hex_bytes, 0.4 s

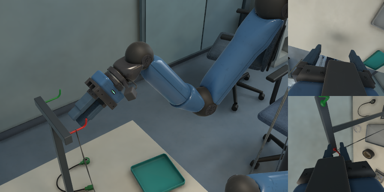R -169 555 615, -70 49 -52, 40 87 29, 26. L 217 841 436, 0 100 0, -73 0 69, 94. Camera 1022, 0 62 78, 100 0 0

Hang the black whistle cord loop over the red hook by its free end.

83892352A7FB8067F64C4800800800800800800000
